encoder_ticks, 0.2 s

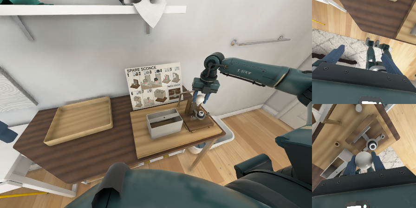R joints 90 70 -90 101 -90 89 -119, 443 -380 205, 1 0 -100, -51 -86 -1, 43. L joints 114 72 -79 125 -63 112 -121, 311 292 379, 0 0 -100, 0 -100 0, 110. Torso joints 460. Base. Camera 108 -26 574, 70 -23 -68, -31 -95 0
3067,2850,1026,3192,1023,3065,691,43,3344,2867,1144,3466,1326,3324,668,110,460,0,0,2048

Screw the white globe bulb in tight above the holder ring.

3068,2896,1006,3212,1018,3048,428,38,3345,2866,1145,3465,1327,3326,668,110,459,0,0,2048
